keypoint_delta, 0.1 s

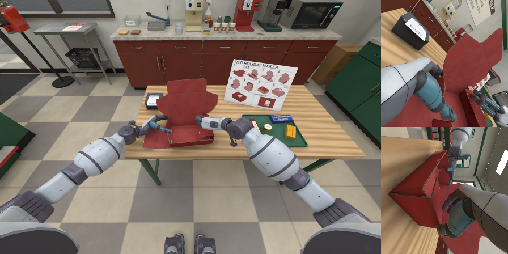R 98 615 539, -5 56 83, -100 -8 -1, 47, tips 21 24 153, 30 92 155, 6 91 154. L -131 650 534, 99 15 -4, -1 -18 -98, 112, tips 21 8 153, 30 -125 155, 5 -124 155. Base. Head 0 52. Camera 716, 0 79 62, 100 0 0

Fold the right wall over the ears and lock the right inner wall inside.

R500500500504501501495501500t500500500i500499500m500500500 L501491505499477493500516498t500510496i500490496m500489497 B500500500
